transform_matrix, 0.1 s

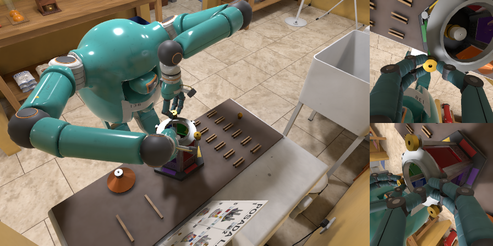R 470 -89 180, -43 52 -73, 48 -56 -68, 0, tips 0 -5 145, 12 3 146, -12 4 145. L 366 -8 183, 0 0 -100, 33 -94 0, 13, tips 0 16 145, 12 -14 147, -12 -14 146. Base. Camera 847 -362 777, -51 44 -74, 65 76 0
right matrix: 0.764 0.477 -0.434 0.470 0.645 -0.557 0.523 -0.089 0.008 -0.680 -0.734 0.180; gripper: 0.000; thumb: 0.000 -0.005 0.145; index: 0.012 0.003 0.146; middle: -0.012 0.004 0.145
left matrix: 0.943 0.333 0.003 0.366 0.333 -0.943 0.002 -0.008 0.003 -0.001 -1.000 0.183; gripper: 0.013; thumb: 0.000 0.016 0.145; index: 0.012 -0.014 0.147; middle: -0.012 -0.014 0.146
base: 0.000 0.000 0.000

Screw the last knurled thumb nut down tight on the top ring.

right matrix: 0.764 0.479 -0.432 0.471 0.645 -0.562 0.518 -0.090 0.005 -0.674 -0.738 0.176; thumb: 0.000 0.000 0.143; index: 0.012 0.001 0.145; middle: -0.012 0.002 0.145
left matrix: 0.986 -0.165 0.002 0.365 -0.165 -0.986 0.001 -0.008 0.002 -0.002 -1.000 0.183; gripper: 0.000; thumb: 0.000 -0.003 0.137; index: 0.012 0.001 0.141; middle: -0.012 -0.001 0.141
